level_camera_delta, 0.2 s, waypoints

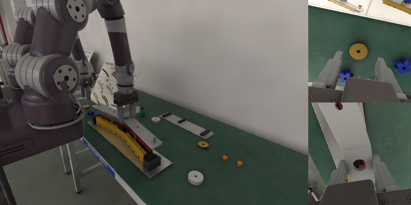R -113 348 691, 0 100 0, 74 0 67, 48. L -424 380 1033, 1 100 -1, 67 -1 -74, 62. Base. Camera 453, 1 37 93, 100 -2 0

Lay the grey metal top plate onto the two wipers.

R490504490499500500490 L501500500500501500500 B500500500
